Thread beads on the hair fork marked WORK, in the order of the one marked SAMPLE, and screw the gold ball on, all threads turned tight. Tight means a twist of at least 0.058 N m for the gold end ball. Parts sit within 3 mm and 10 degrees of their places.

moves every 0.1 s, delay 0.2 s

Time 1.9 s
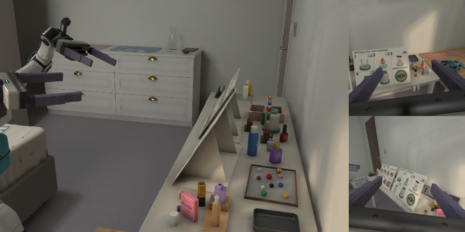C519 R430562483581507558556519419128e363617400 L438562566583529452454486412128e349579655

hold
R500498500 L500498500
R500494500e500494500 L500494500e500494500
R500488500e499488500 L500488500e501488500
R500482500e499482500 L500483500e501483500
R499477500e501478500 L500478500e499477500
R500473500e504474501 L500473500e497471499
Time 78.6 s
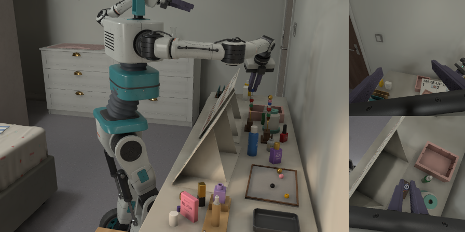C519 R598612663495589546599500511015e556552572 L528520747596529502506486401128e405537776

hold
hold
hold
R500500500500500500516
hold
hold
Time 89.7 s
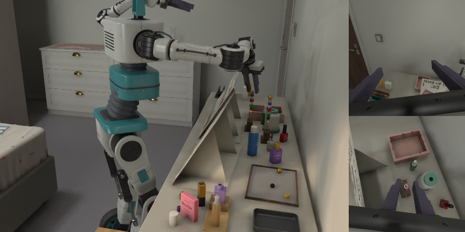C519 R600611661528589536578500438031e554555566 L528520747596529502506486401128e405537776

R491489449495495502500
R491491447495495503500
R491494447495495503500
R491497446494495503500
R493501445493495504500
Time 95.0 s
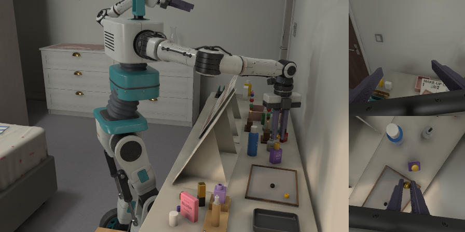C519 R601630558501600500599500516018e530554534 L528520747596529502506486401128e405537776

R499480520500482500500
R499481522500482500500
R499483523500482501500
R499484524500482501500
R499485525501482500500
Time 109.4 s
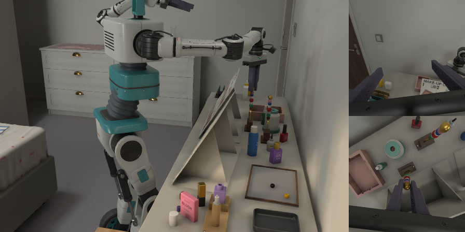C519 R599612661501600500413501450018e559552597 L528520747596529502506486401128e405537776

R500503499500551501500
R499502500500539500500
R499502500500518500500
hold
hold
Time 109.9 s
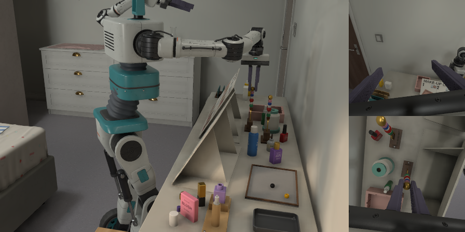C519 R599612661501600500402501521018e559553597 L528520747596529502506486401128e405537776

R500502500500500501510
hold
hold
hold
hold
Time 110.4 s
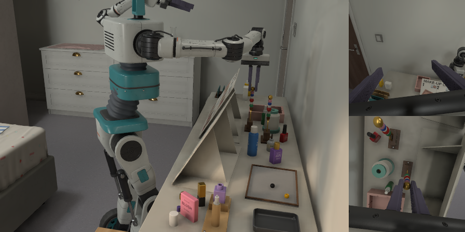C519 R599612661500600501403500523018e559553597 L528520747596529502506486401128e405537776

R500501500500499500500
R500500500500496500500
R500500500500478500500
R500500500500459500500
R500499500500451500500
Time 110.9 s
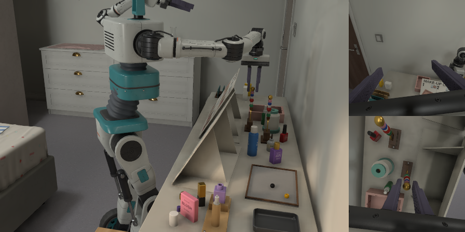C519 R599612660500600500400500508028e559553597 L528520747596529502506486401128e405537776

R500499501500449500500
R500500501500449500500
R500500500500450500500
R500500499500450499500
R500500500500449499500
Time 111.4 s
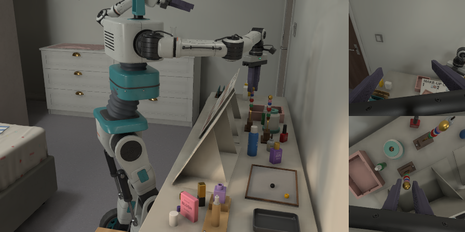C519 R599612661500600500429500429028e559552597 L528520747596529502506486401128e405537776

R500500500500449500500
R500500500500450500500
R500500500500450500500
R500500500500449500500
R500500500500449500500
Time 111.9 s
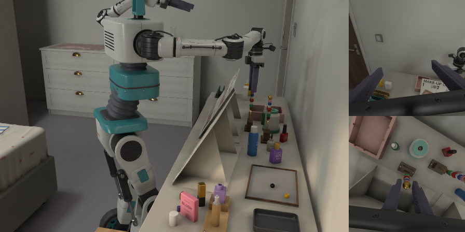C519 R599612661500600500518500402028e559552597 L528520747596529502506486401128e405537776

R500500500500450500500
R500500500500450500500
R500500500500449500500
R500499500500449501500
R500499500500450501500
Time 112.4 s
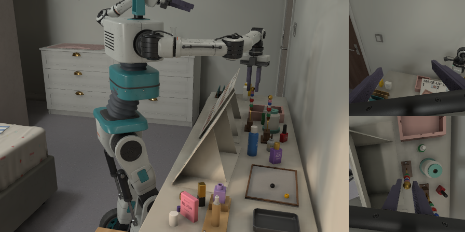C519 R599612661500600500592500460028e559551597 L528520747596529502506486401128e405537776

R500500500500450500500
R500500500500449499500
R500500500500449500500
R500500500500450500500
R500500500500450500500
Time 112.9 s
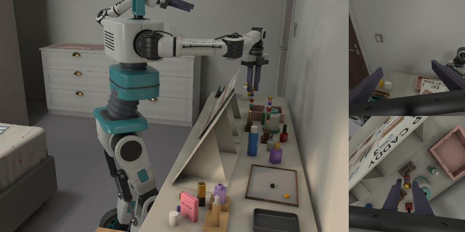C519 R599612661500600500584500554028e559551597 L528520747596529502506486401128e405537776

R501499499500450500500
R500499500500449500500
R500500500500449500500
R500500500500450500500
R500500500500453500500
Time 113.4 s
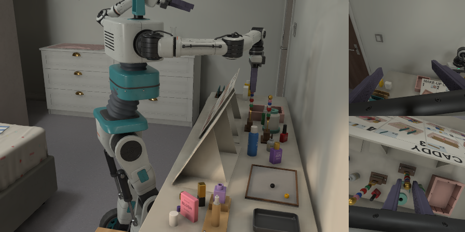C519 R599612661500600500503500600028e559550597 L528520747596529502506486401128e405537776

R500500500500471500500
hold
R500500500500499500500
R500500500500500500472
hold
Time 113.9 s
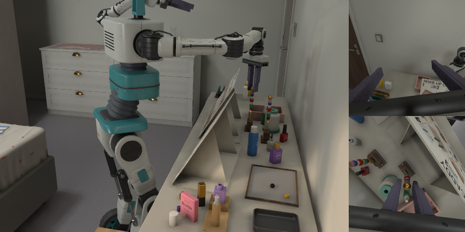C519 R599612660500600500450500587028e559550597 L528520747596529502506486401128e405537776

hold
hold
hold
hold
R500500500500503500500
R500500500500521500500
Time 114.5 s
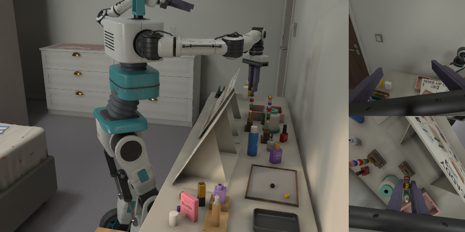C519 R599612660500600500451500587018e559550597 L528520747596529502506486401128e405537776

R500501500499541500500
R500501500499549500500
R500501500500550500500
R500502499500550500500
R500502499500551500500
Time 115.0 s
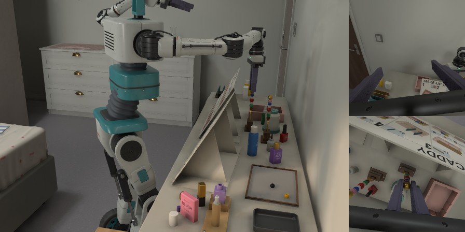C519 R599612661500600500510500600018e559550597 L528520747596529502506486401128e405537776

R500502499499551500500
R500502500499550500500
R500503500500550500500
R500502499500550500500
R500502499500551500500
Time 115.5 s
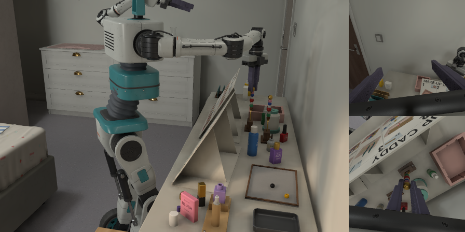C519 R599612661500600500588500548018e559551597 L528520747596529502506486401128e405537776

R500503499500551500500
R500503499500550500500
R500503500500550500500
R500502500500551500500
R500502500500551500500
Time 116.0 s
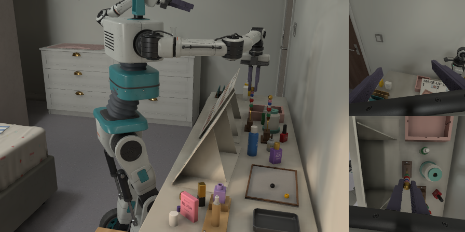C519 R599612661500600500589500455018e559551597 L528520747596529502506486401128e405537776

R500502499500550500500
R500503499500550500500
R500502500500550500500
R500502500500550501500
R500502500499550501500
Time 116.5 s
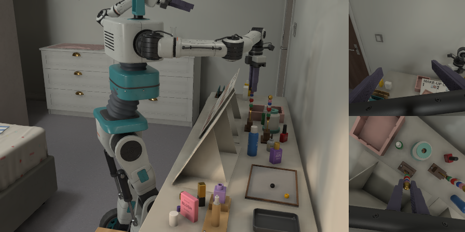C519 R599612661500600501513501401018e559552597 L528520747596529502506486401128e405537776

R499502500499551500500
R499502500500551500500e500499498
R500502499500550500500
R500502500500550501500
R500502500500550501500
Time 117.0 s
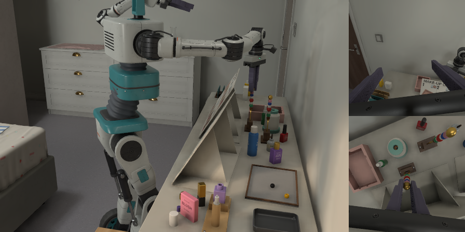C519 R599612661501600501426501433018e559552597 L528520747596529502506486401128e405537776

R499502500500550500500
R499502500500547500500
R500502500500529501500
R500502500500510501500
hold
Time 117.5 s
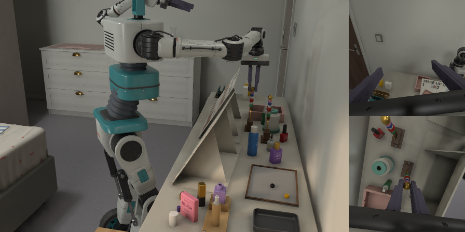C519 R599612660501600500401501517018e559553596 L528520747596529502506486401128e405537776

hold
R500502500500499500510
hold
hold
hold
R500500501500496500500
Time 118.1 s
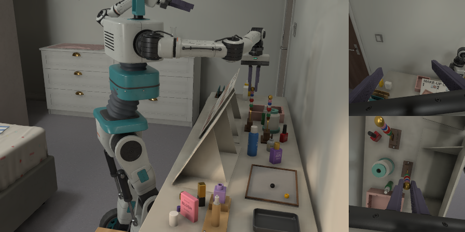C519 R599612660501600500402501521026e559553597 L528520747596529502506486401128e405537776

R499500501500478500500
R500500500500459500500
R500500500500451500500
R500500500500450500500
R500499500500450500500
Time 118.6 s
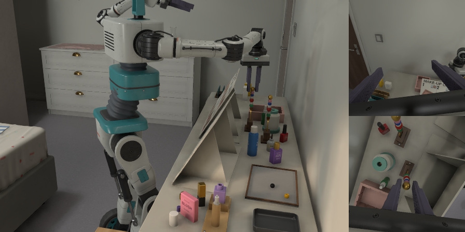C519 R599613661500600500401500488028e559553597 L528520747596529502506486401128e405537776

R500499500500450500500
R500500500500450500500
R500500500500449500500
R500500500500449500500
R500500500500450500500
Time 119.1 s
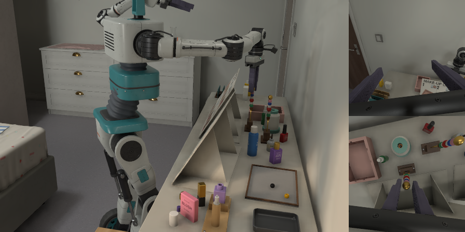C519 R599612661500600500462500407028e559552597 L528520747596529502506486401128e405537776

R500500500500450500500
R500500500500450500500
R500500500501450500500
R500500500501450500500
R500500500500449500500
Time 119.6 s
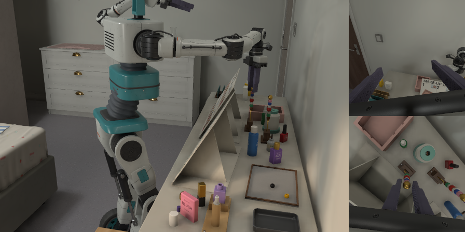C519 R599612661500600500547500412028e559552597 L528520747596529502506486401128e405537776

R500500500500449500500
R500500500500450500500
R500500500500450500500
R500499500500450500500
R500499500500450500500
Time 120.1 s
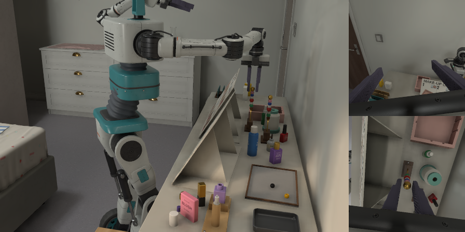C519 R599612661500600500599500489028e559551597 L528520747596529502506486401128e405537776

R500500500500450500500
R500500500500449500500
R500500500500449500500
R500500500500450500500
R500499500500450500500
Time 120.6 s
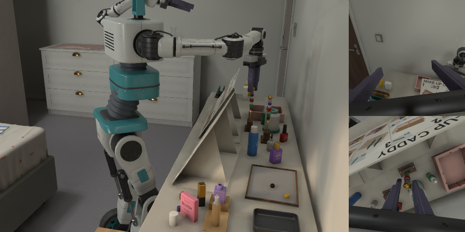C519 R599612661500600500565500576028e559551597 L528520747596529502506486401128e405537776

R501499500500450500500
R501500500500450500500
R500500500500453500500
R500500500500471500500
R500500500500490500500
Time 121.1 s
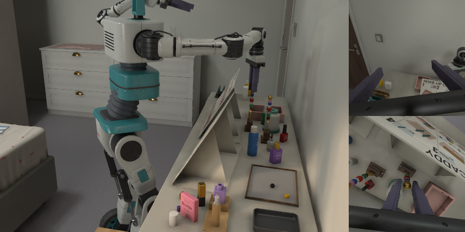C519 R599612661500600500475500597028e559550597 L528520747596529502506486401128e405537776

hold
R500500500500500500472
hold
hold
hold
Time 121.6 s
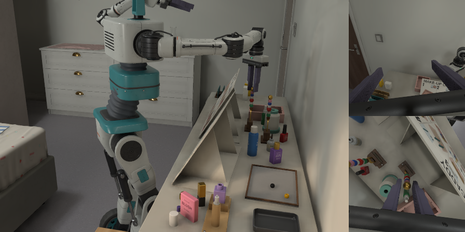C519 R599612661500600500450500587028e559550597 L528520747596529502506486401128e405537776

R500500500500504500500
R500501500500522500500
R500501500500541500500
R500501500500549500500
R500502499499550500500
